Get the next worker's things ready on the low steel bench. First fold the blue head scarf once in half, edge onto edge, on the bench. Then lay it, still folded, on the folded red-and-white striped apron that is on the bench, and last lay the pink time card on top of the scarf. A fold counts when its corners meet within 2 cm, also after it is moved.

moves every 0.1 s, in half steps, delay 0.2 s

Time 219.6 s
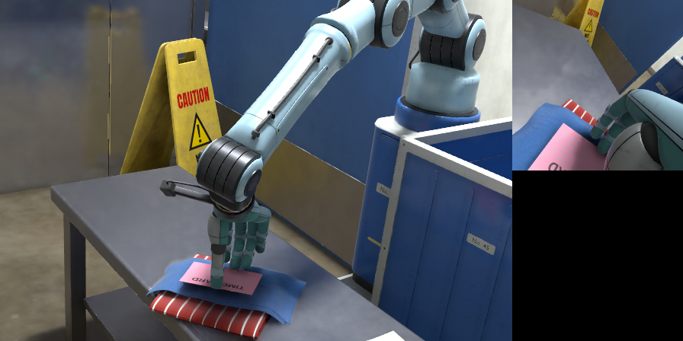C522 R500650503500600502519498598058t519504648i525586649m504574652r485572645l467606630e555545550

hold
hold
hold
hold
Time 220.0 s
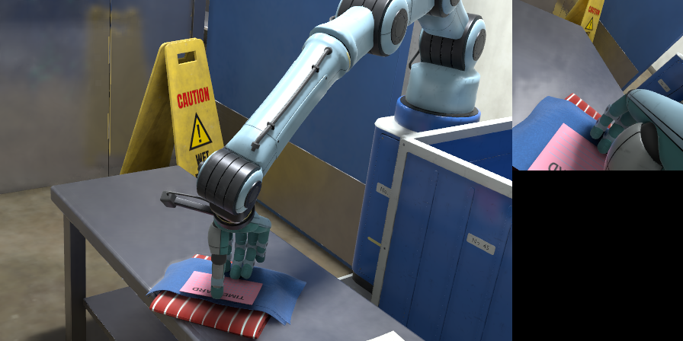C522 R500653502500600501519499598058t519504648i525586649m504574652r485572645l467606630e555547549

hold
Rt499510500
R501498503t499507500i500506501m501502499r500507501l500503499
Rt499500500i500517501m501517500r499524502l500506498
R501496503t499495500i500524500m500532499r500531501l500507497
R501494503t499492500i500519499m501528498r499531498l501504498
R501492503r501518498l500504499
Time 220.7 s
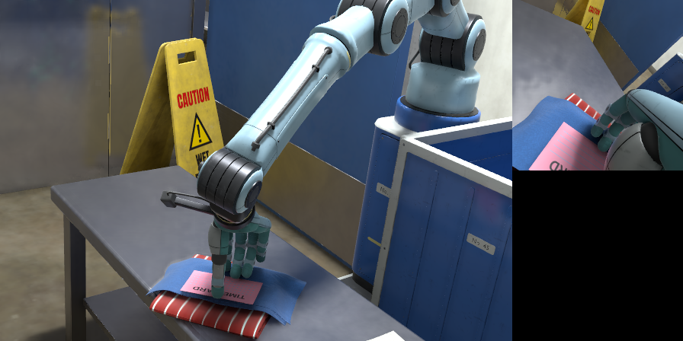C522 R500653502500600501519499598067t518506648i525598650m505585652r484588647l467610629e555546549

R499488502m500511497r501509498
R500482500m500506499
R500462500
R502440501t500501500e508464510
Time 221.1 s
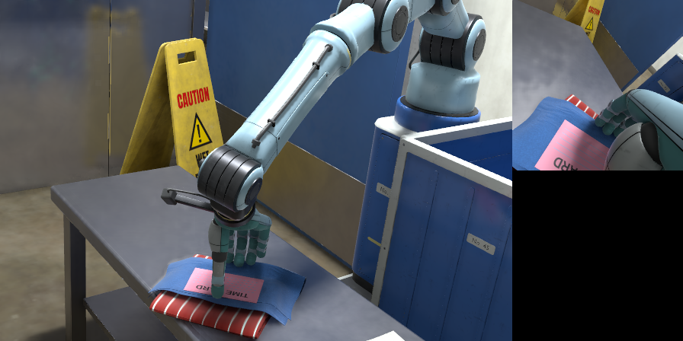C522 R500652503500600501519499598094t518499648i525612649m505609650r485612645l467613627e555546550

R500418507l500499500e509446518
R499406519e512432525
R499392540l501499501
R498382557l501499501
